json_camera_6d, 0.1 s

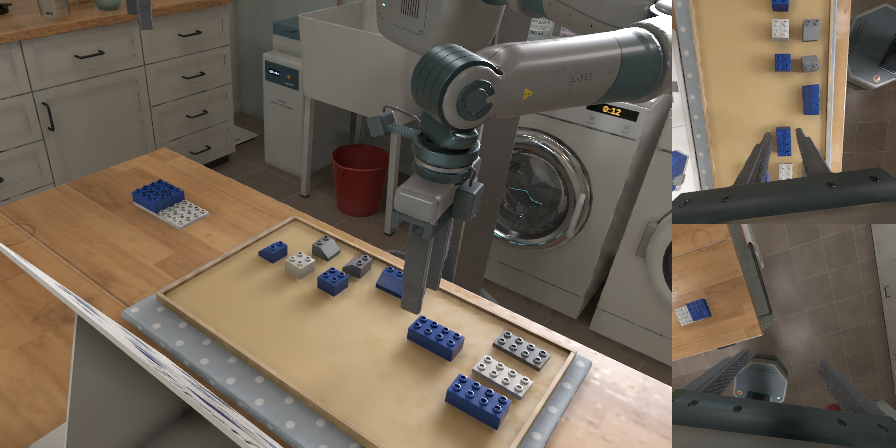R -397 -422 1157, -4 85 53, -45 -49 75, 128. L 105 82 706, -5 84 54, 53 -44 73, 44. Base. Camera 1390, 4 -85 -53
{"right": {"position": [-0.397, -0.422, 1.157], "rotation": [-0.894, 0.203, -0.400, -0.446, -0.491, 0.748], "gripper": 0.128}, "left": {"position": [0.105, 0.082, 0.706], "rotation": [-0.847, -0.322, 0.422, 0.529, -0.437, 0.728], "gripper": 0.044}, "base": [0.000, 0.000, 0.000]}

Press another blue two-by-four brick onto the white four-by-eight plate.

{"right": {"position": [-0.398, -0.422, 1.157], "rotation": [-0.894, 0.203, -0.400, -0.446, -0.491, 0.748], "gripper": 0.128}, "left": {"position": [0.127, 0.111, 0.701], "rotation": [-0.793, -0.359, 0.493, 0.607, -0.400, 0.686], "gripper": 0.044}, "base": [0.000, 0.000, 0.000]}
